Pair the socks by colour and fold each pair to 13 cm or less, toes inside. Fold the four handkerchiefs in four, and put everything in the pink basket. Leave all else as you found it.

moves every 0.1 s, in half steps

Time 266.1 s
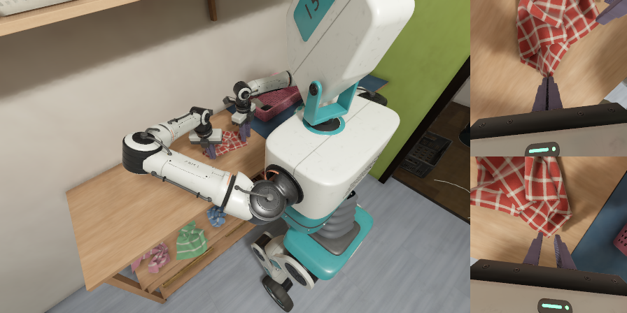C549 R496683440501600500558499582028e567616462 L457680409502599514599500490002e436586333

R492506494
hold
R500500500
hold
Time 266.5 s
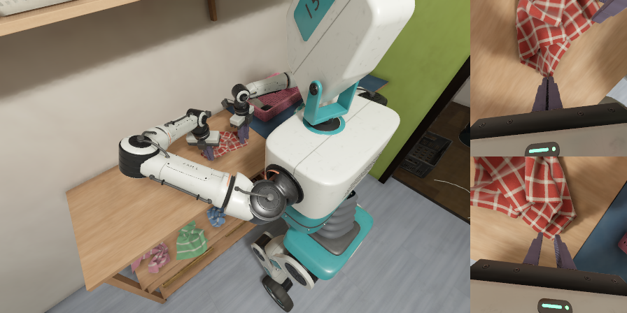C549 R495684439500600500558500582028e566617461 L456680408502599514599500488002e436586331

hold
hold
R502502502500490500500
R506506502500482500500
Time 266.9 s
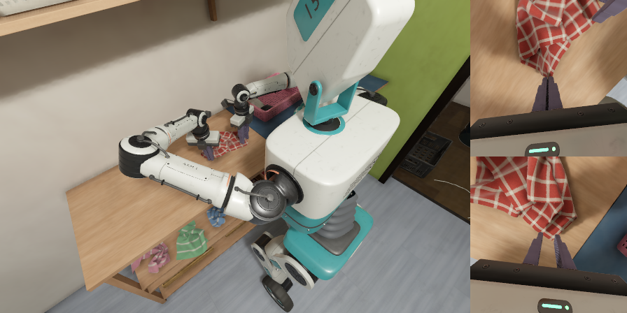C549 R495684439500600500553500585028e567617461 L456680408502599514599500488002e436586331

R508508504500478500500
R510510505500476500500
R508508504500478500500
R506506504500480500500
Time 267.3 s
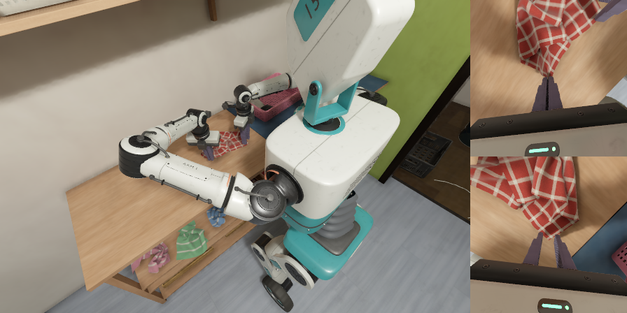C549 R497686440500600500538500592028e569617462 L456680408502599514599500488002e436586331

R504504502500486500500
hold
hold
hold
R500508500
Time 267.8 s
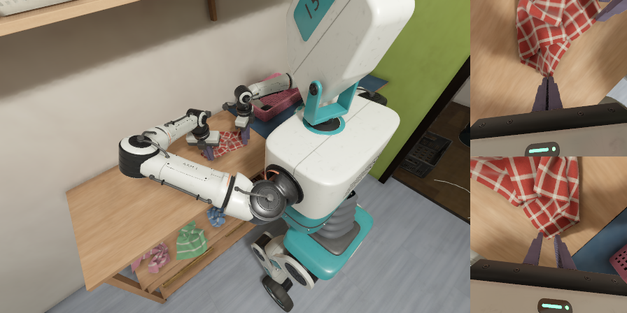C549 R497687440500600500534500594028e569617462 L456680408502599514599500488002e436586331

R500514500
R500516500
R500514500
R500514500
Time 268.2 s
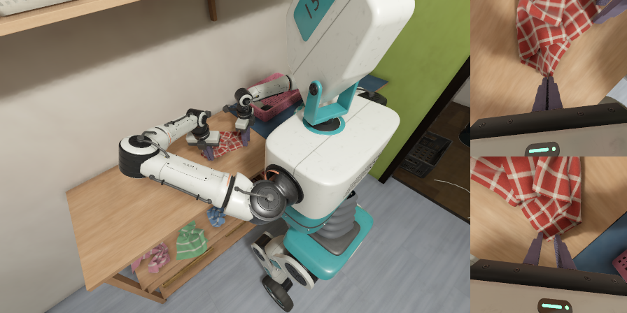C549 R497690440500600500534500594028e569619462 L456680408502599514599500488002e436586331

R500512500
hold
R500504500
L500500500
hold
R500504500500500500492
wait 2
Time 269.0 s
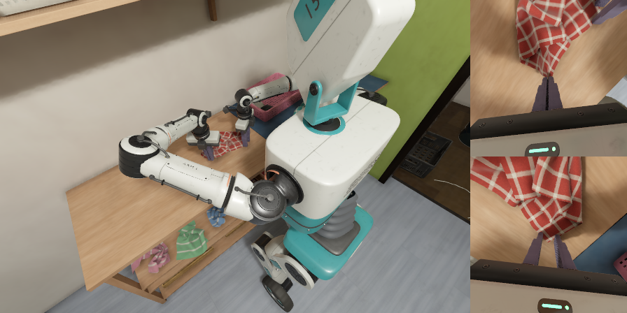C549 R497691440500600500534500594028e569620462 L456680408502599514599500488002e436586331

hold
hold
R500504500500500498503
R500504500500500498497
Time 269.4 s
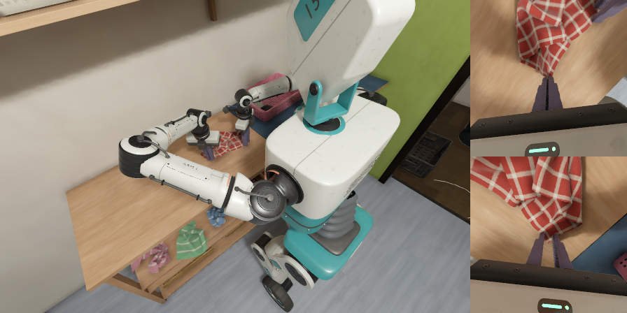C549 R497691440500600500534500594020e569620462 L456680408502599514599500488002e436586331

hold
R502504500
hold
hold
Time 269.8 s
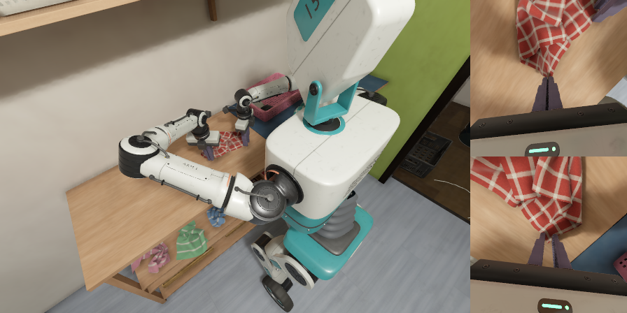C549 R497691440500600500534500594018e569620462 L456680408502599514599500488002e436586331

R502504500500500500493
hold
hold
R502504500500502500494
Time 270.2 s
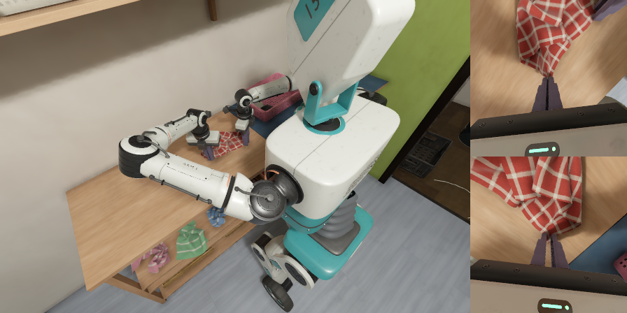C549 R497691440500600500534500594002e569620462 L456680408502599514599500488002e436586331

R502504500500502500494
hold
hold
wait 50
R506476502500486500500 L500484500500510500500
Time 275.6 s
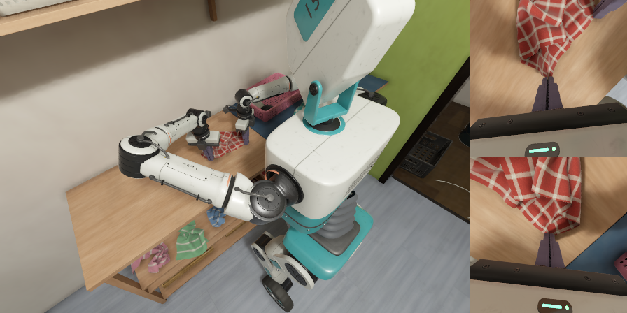C549 R497691440499600501535500594001e569620462 L456680408502599514599500488002e436586331

R510448505500474502500 L500468498500520500500
R512432503500470504500 L502460498498524502500
R514430501500470504500 L506458496496524502500
R516430501500472504500 L506454496498522500500
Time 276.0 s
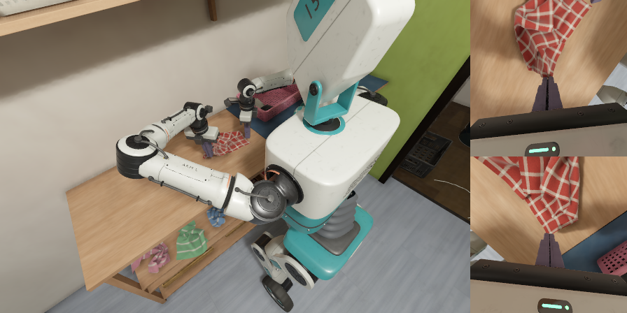C549 R499680441497600500517500599000e573613464 L456673407503599512596500474002e436584330

R518428499500474504500 L506448494500520500500
R520426497500474502500 L511442491500520500500e507476486
R522426495500474502500 L513438487498520500500e509472486
R524426493500474504500 L515436485498522500500e507476484
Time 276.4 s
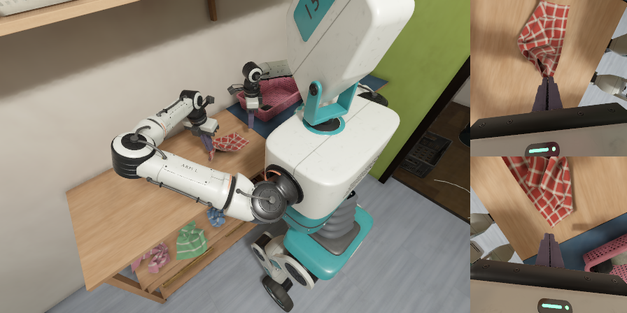C549 R504661440494600499494500600000e578606466 L459659405505599511590500457002e437579326

R524426493500474504500 L515434483498522500500e507478484
R525426491500474502500 L517432481498520500500e507478484
R525428489498474502500 L517434481500520500500e509478484
R525430489498474502500e518458497 L517436483500520500500
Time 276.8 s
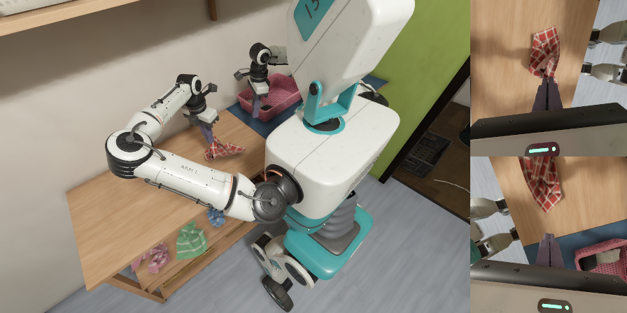C549 R510645438491600498474500597000e583600466 L462644401506599509582500443002e439574322

R523434489500474502500e522448495 L515436483498520502500
R521436487500478502500e516454493 L515438483498518502500
R519440487498482502500e517456491 L515442485500516500500
R519440487498482502500e517454489 L515444485500514498500
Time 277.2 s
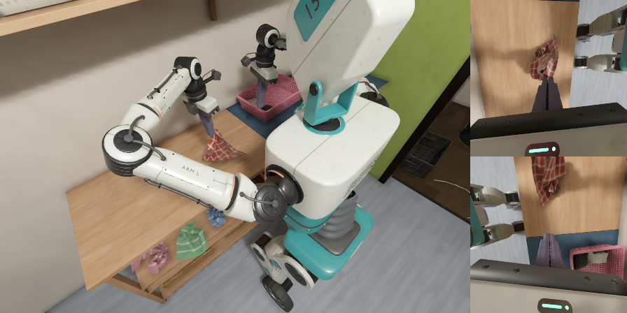C549 R514631435490599495458500591000e587589464 L466631398507599508573501432002e441570320

R519440487498482502500e513464491 L515444483500512500500
R519444487498482500500e513462489 L515444483498512500500
R517446487498482502500e513462487 L515444485498514500500
R517448485500482502500e515462485 L515446485500514500500
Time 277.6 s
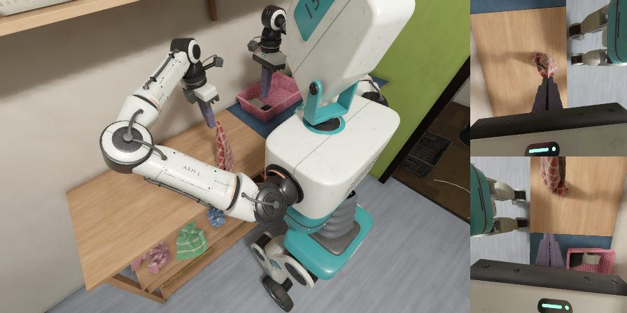C549 R518618432489599493445500584000e590580462 L469618394508599507566500425002e443566318

R517452485500484502500e513464485 L515450485500512500500
R511470491500490500500e509476490 L511470489500508500500
hold
R498502500
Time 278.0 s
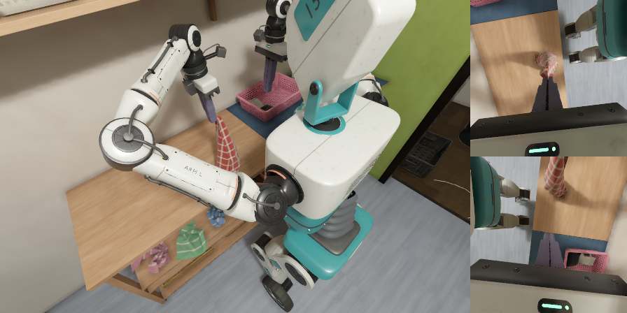C549 R521611430489599492439499579000e592575460 L471611391508599507561501421002e445564317

hold
L500500500
hold
hold
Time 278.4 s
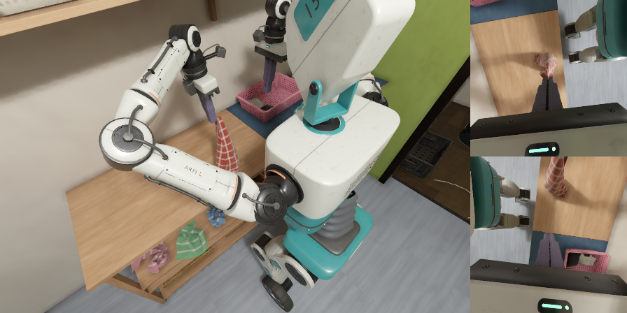C549 R521611430489599492439500579000e592575460 L471611392508599507561500421002e445564318

hold
hold
hold
hold
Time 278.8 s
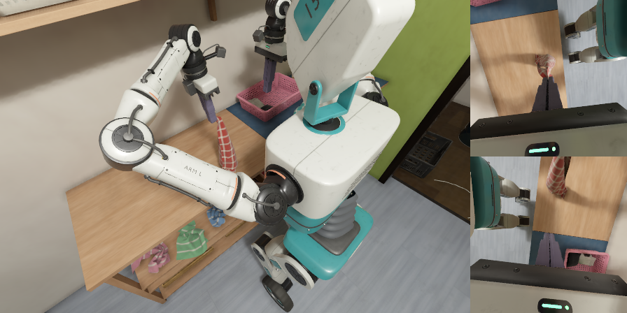C549 R521611430489599492439500579000e592575460 L471611392508599507561500421002e445564318

hold
hold
hold
hold
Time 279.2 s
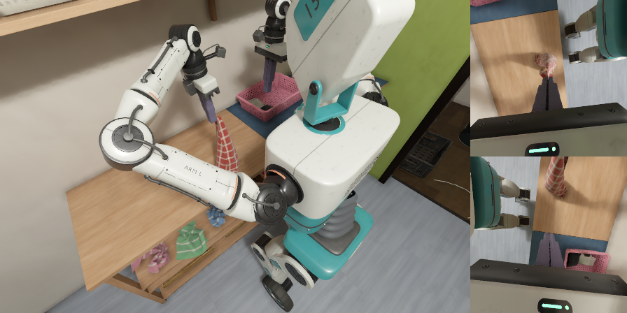C549 R521611430489599492439500579000e592575460 L471611392508599507561500421002e445564318

hold
hold
hold
hold
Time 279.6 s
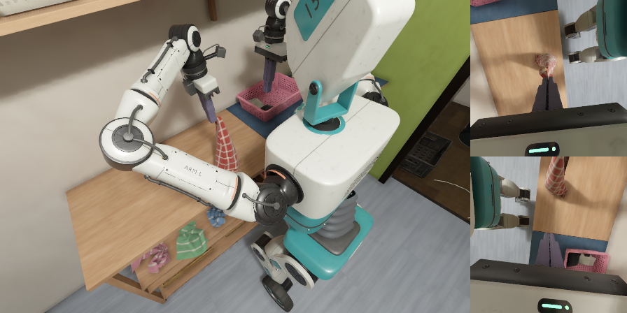C549 R521611430489599492439500579000e592575460 L471611392508599507561500421002e445564318

hold
hold
hold
hold
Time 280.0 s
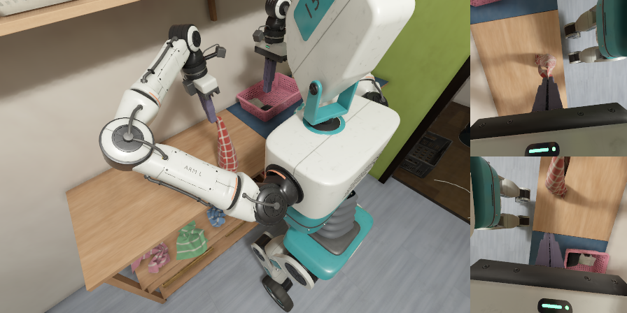C549 R521611430489599492439500579000e592575460 L471611392508599507561500421002e445564318

hold
hold
hold
hold
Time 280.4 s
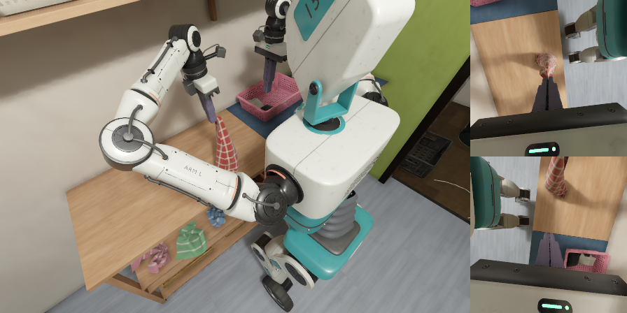C549 R521611430489599492439500579000e592575460 L471611392508599507561500421002e445564318

hold
hold
hold
hold
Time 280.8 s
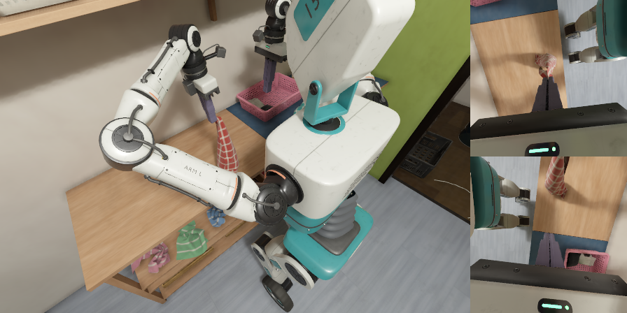C549 R521611430489599492439500579000e592575460 L471611392508599507561500421002e445564318

hold
hold
hold
hold
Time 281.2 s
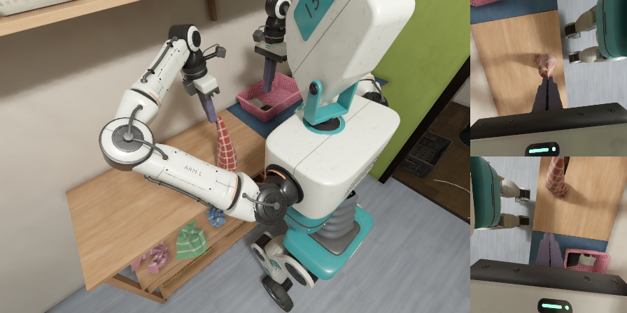C549 R521611430489599492439500579000e592575460 L471611392508599507561500421002e445564318

hold
hold
hold
hold
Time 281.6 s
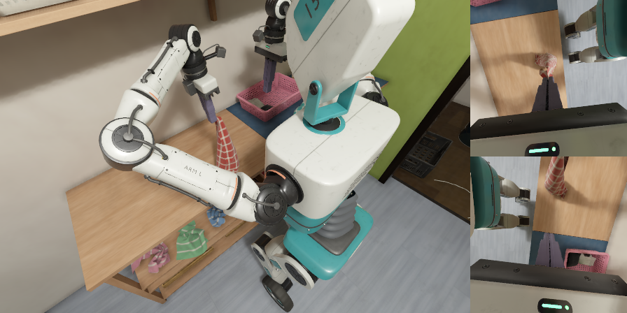C549 R521611430489599492439500579000e592575460 L471611392508599507561500421002e445564318

hold
R502508500496500506500 L504480504500486500500
R504514500493502512507 L508460508500474500500
R506516502491504514500 L511452511498468500500
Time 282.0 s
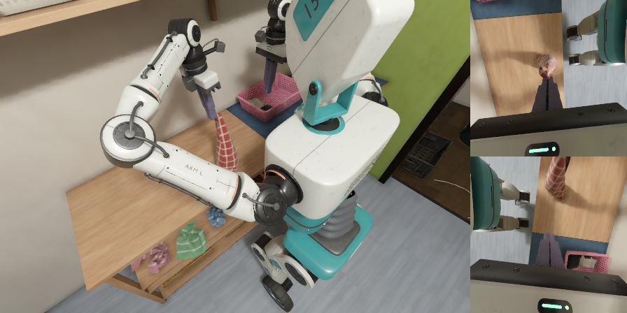C549 R521613430485598490439499580000e595578461 L472607392508599507569500427002e447562318

R504516500491504516508 L509454511498468500500
R502518500491504516500 L508458508500468500500
R504516500493504514500 L510460509500468502500
R504516500493504514500 L510464509500468502500e530474510
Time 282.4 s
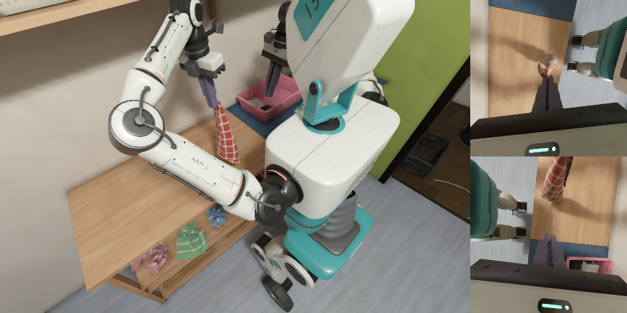C549 R522617430474595484442497582007e604584463 L474597395505600508585500447002e452556321

R504516498491502514504 L507470510498468500500e528476508
R502516498491502514500 L505476510500468500500
R502516498491504514500 L506480508500470500500
R502516498493504514500 L508484508498468498500
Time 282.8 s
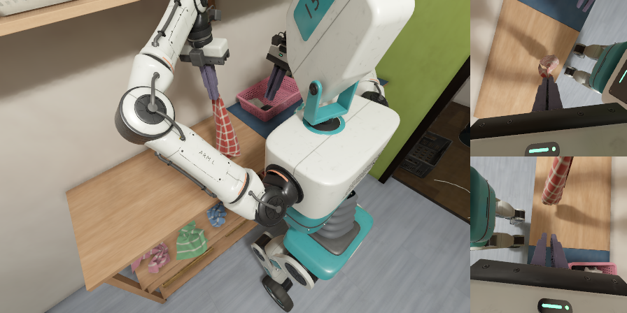C549 R522620430463591479445497583011e613590464 L475592397503600509595500469002e457552323

R502516498493504514505 L508488508498466494500
R502516498493504512500 L506490508498468494500
R502516498493502512500 L504490508498468494500e516490503
R502516498491502514500 L506490508498466494500
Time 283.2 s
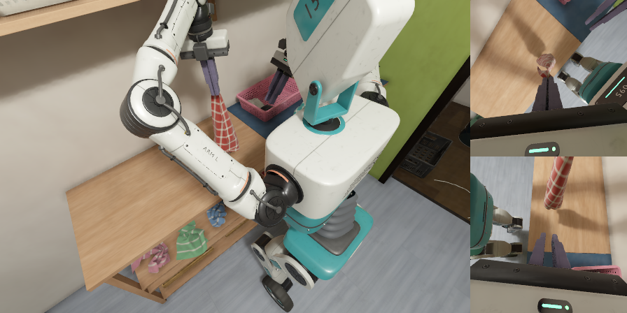C549 R523624430454585476447495585016e621596463 L477589398505600508600495494002e460550324

R502516498491502514505 L508490508498466494500
R502516498493504512500 L504492508498466494500
R500516498493504512500 L504494508500468494500
R500516498493502514500 L504494508500468494500
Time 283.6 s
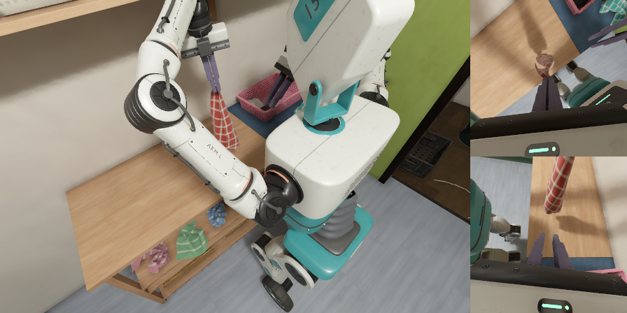C549 R523627429445579473450495586021e629601460 L478587400508599509598491519002e462548325

R502518498493502514505 L506494508498466494500e512490501
R504516498491504512500 L506494508498466492500e514490501
R502516498491504512500 L504494506498466492500e508494500
R502516496493502514500 L504496506498466494500e500502504
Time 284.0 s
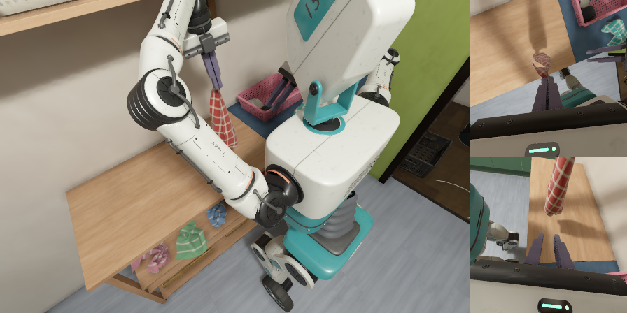C549 R524631429437571470453495588026e637605456 L479586402511599510589486544002e464547326

R502514496493504514505 L506496506498468494500
R502514496493504512500 L506498506498468494500
R502514498493502512500 L504498504498466494500
R502514498493502514500 L504498504498466494500e494504504
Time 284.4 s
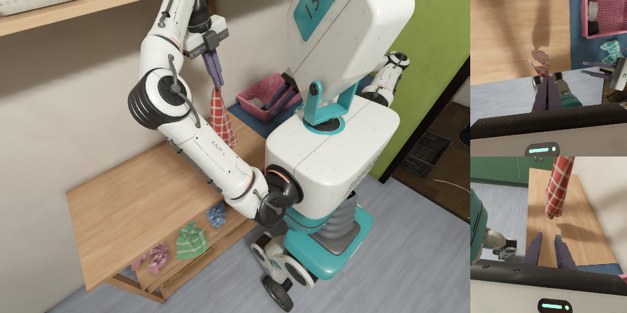C549 R524634428430563468455495589031e645608452 L480585403513599511574483566002e465547326

R502514496493504514500 L506498504496466492500
R500512496491504514500 L504498504494466492500
R500512494491504514500 L506498504494466492500
R500514496493504514500 L506498504494464492500e496506508
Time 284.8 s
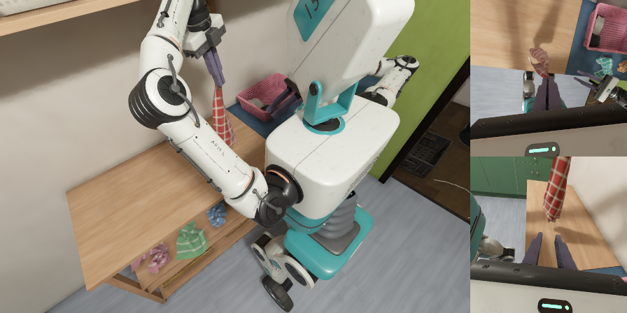C549 R524637427422553467458496591031e651609446 L481585404515598511553482583002e464547327

R498512494493502512500 L504498504494464492500
R498512494493502512500 L504500504494466494500e496504506
R498512494491504514500 L506500502494466494500
R498512492491504514500 L506500502494466492500
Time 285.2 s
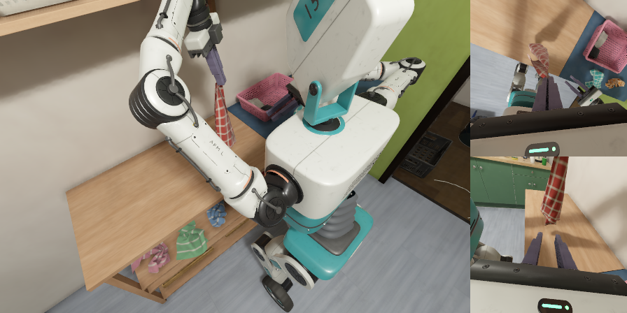C549 R524640426417543466461497592031e655610442 L482585405518598512528484595002e464548328

R498512492493504514500 L504498502494466492500e494506504
R496512492493502514500 L504498504494466492500
R496510492493502514500 L504500504494464492500
R496510492493504514500 L504500502494464492500e496502500
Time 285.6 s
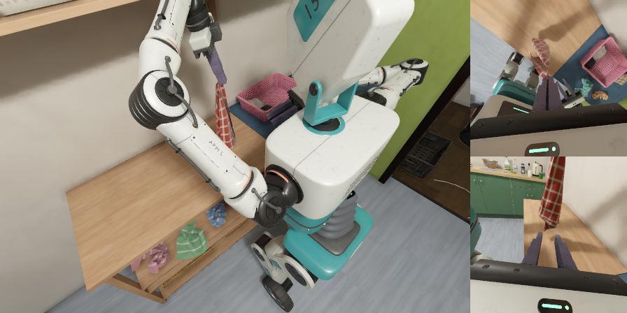C549 R523642424412532466463498593031e657610440 L483585406521597513500487599002e463549328

R498510492493504512500 L504500502494466492500
R497510490493502512500 L502500504494466492500e494504502
R496510492493502512500 L502500504494468494500
R498508498496502508500 L502500502496480496500e494504502
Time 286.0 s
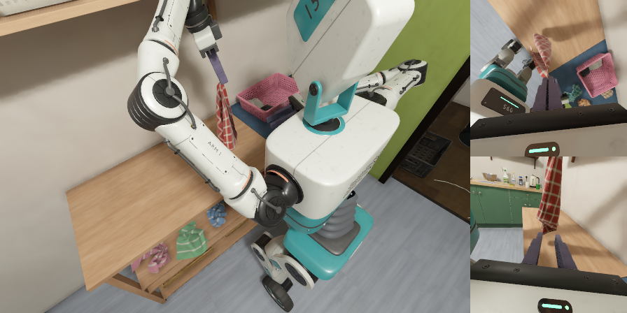C549 R522645422408522467466500594031e657611440 L484585406523596514474492596002e462549328

hold
hold
hold
hold
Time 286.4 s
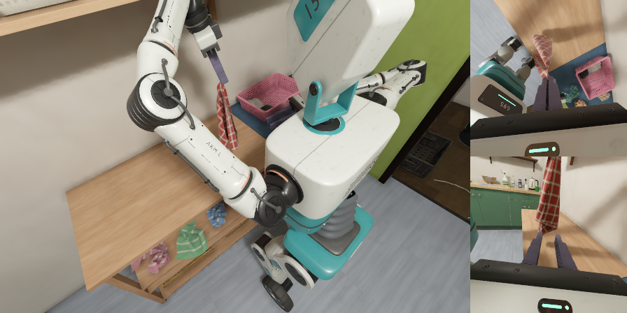C549 R522645422408521467466500594031e657611440 L484585406523596514471493596002e461550329

hold
hold
hold
hold
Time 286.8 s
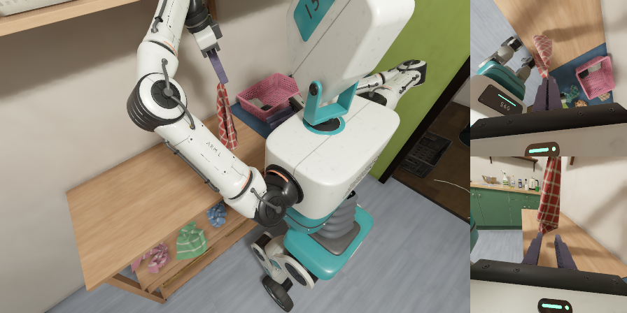C549 R522645422408521467466500594031e657611440 L484585406523596514471493596002e461550329

hold
hold
hold
hold
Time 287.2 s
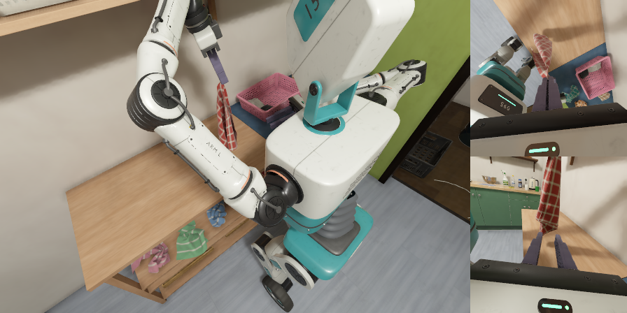C549 R522645422408521467466500594031e657611440 L484585406523596514471493596002e461550329

hold
hold
hold
hold
hold
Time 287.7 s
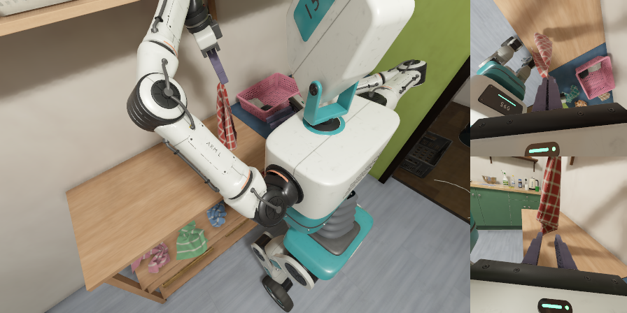C549 R522645422408521467466500594031e657611440 L484585406523596514471493596002e461550329

hold
hold
hold
hold
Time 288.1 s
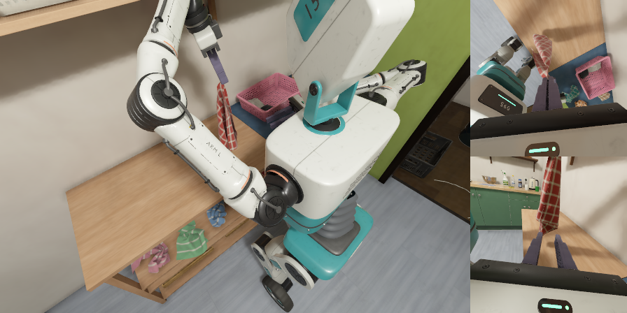C549 R522645422408521467466500594031e657611440 L484585406523596514471493596002e461550329

hold
hold
L500500496502514504500
L502502494504528508500
